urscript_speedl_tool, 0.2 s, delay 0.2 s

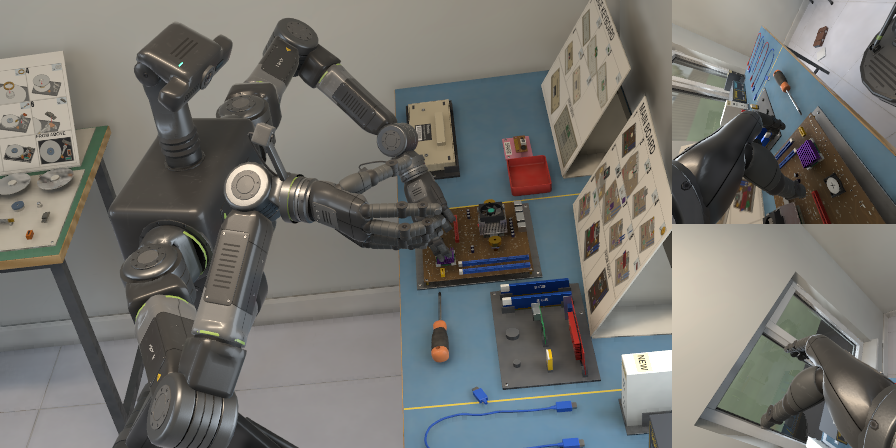R -22 785 1127, 97 0 26, 26 5 -96, 96, tips 15 -12 123, 21 106 124, 4 106 125, -13 107 122, -28 104 102. L 2 1359 1762, 41 91 0, 2 0 100, 92, tips 15 5 124, 23 -102 125, 6 -101 125, -10 -40 66, -21 -39 59. Base. Camera 1435, -10 59 80, 99 16 0

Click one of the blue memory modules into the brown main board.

speedl(in_tool([-0.001, 0.002, 0.003, 0.00, 0.00, 0.00]), a=5) # right
rq_move(0) # right
set_thumb([0.000, 0.000, 0.000]) # right
set_index([0.000, 0.000, 0.000]) # right
set_middle([0.000, 0.000, 0.000]) # right
set_ring([0.000, 0.000, 0.000]) # right
set_little([0.000, 0.000, 0.000]) # right
speedl(in_tool([-0.115, -0.106, 0.007, 0.04, 0.01, 0.02]), a=5) # left
rq_move(117) # left
set_thumb([0.000, -0.047, 0.001]) # left
set_index([0.000, 0.036, 0.001]) # left
set_middle([0.000, 0.040, 0.000]) # left
set_ring([0.000, 0.000, 0.000]) # left
set_little([0.000, 0.000, 0.000]) # left
set_base([0.000, 0.000, 0.00])
